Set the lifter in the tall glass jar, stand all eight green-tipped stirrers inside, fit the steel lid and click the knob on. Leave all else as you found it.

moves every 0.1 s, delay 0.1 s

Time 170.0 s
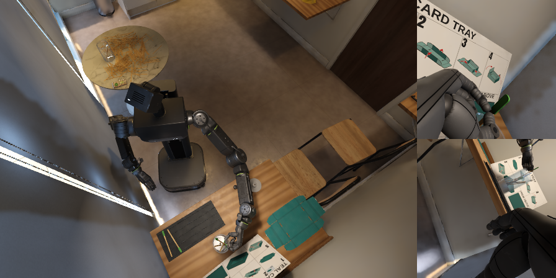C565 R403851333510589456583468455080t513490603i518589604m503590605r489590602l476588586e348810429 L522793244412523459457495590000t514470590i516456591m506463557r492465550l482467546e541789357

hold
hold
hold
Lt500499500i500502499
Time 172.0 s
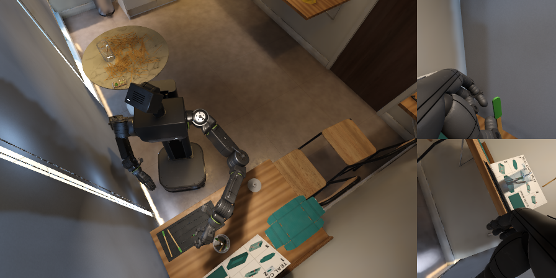C565 R403851333510589456583468455080t513490603i518589604m503590605r489590602l476588586e348810429 L484769253433572484504526597008t514475590i515446591m505464562r492466555l482467550e541771348

L442508511495513480500
L444515511495513479500
L446522511495513479500
L451529510494513479500
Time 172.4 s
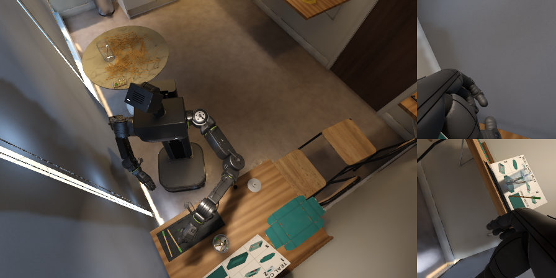C565 R403851333510589456583468455080t513490603i518589604m503590605r489590602l476588586e348810429 L464774256451587488527528592008t514475590i515446591m505464562r492466555l482467550e532768340

L456536509494513480500e477500486
L463543508494513480500
L470547507494513480500
L477551506495513479500
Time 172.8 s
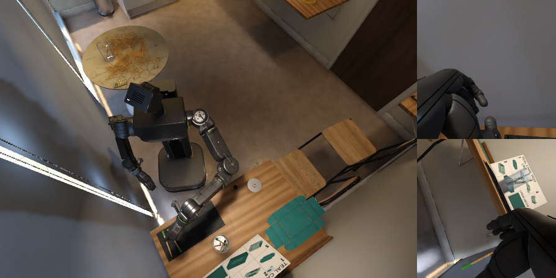C565 R403851333510589456583468455080t513490603i518589604m503590605r489590602l476588586e348810429 L453785258467594488543526586008t514475590i515446591m505464562r492466555l482467550e527769337

L482554505495513479500
L486556504495513479500
L488557504494513479500
L490557504494513480500
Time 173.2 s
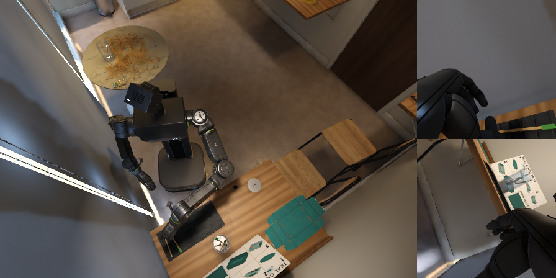C565 R403851333510589456583468455080t513490603i518589604m503590605r489590602l476588586e348810429 L447802259488598486560518578008t514475590i515446591m505464562r492466555l482467550e521772335

L491557504494513480500e482512496
L492556504494513480500
L492554504495512480500
L494550503496510484500
